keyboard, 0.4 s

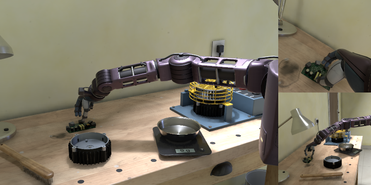R -215 497 1198, -25 97 -5, -49 -9 87, 37, tips 13 15 105, 20 64 105, 5 64 105, -9 33 56, -18 33 50. Camera 549, 0 32 95, 100 0 0

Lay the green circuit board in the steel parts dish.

> f27 x11 thumb 0 6 0 index 0 -4 0 middle 0 -5 0
